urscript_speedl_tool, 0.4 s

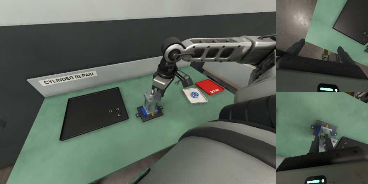R 105 319 293, 0 100 0, -61 0 -79, 20. L -409 225 77, 0 100 0, 84 0 54, 110. Base. Head -33 45. Camera 477, 0 71 71, 100 0 0

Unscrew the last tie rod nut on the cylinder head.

speedl(in_tool([-0.002, 0.007, 0.000, 0.01, 0.01, 1.80]), a=5) # right
rq_move(209) # right
speedl(in_tool([0.000, 0.000, 0.000, 0.00, 0.00, 0.00]), a=5) # left
rq_move(0) # left
set_base([0.000, 0.000, 0.000])
set_head([0.00, 0.00])
